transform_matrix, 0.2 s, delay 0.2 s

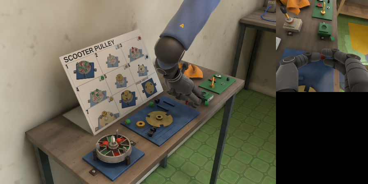R 595 -213 47, -9 -57 -81, -100 3 9, 3, tips 0 -15 159, 15 7 159, -15 15 161. Base. Camera 194 655 642, 52 -68 -51, -79 -61 1
matrix: 0.030 -0.995 -0.095 0.595 -0.819 0.030 -0.573 -0.213 0.573 0.095 -0.814 0.047; gripper: 0.003; thumb: 0.000 -0.015 0.159; index: 0.015 0.007 0.159; middle: -0.015 0.015 0.161
base: 0.000 0.000 0.000

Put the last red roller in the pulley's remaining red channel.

matrix: 0.001 -0.995 -0.099 0.594 -0.826 0.055 -0.561 -0.208 0.564 0.082 -0.822 0.051; gripper: 0.000; thumb: 0.000 -0.013 0.157; middle: -0.015 0.013 0.159
